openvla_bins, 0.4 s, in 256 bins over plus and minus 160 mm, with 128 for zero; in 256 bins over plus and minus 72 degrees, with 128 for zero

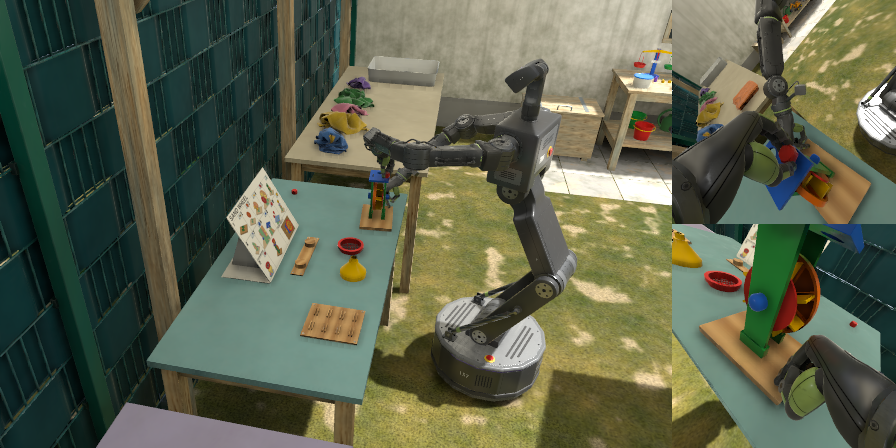R 233 -82 2568, -7 97 23, -97 -1 -25, 0, tips 21 44 81, 19 40 121, 6 44 75, -10 40 66, -22 38 60. L 212 -213 2395, -2 85 52, -53 43 -73, 19, tips 14 -28 124, 24 -63 126, 6 -62 125, -10 -42 56, -22 -41 51. Base. Camera 1282, 2 -85 -52

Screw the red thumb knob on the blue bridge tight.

128 128 128 128 128 128 0 128 128 128 127 130 129 128 128 128 128 128 128 128 128 128 128 127 128 128 156 145 57 128 140 131 129 120 130 128 123 129 128 128 128 128 128 128 128 128 128
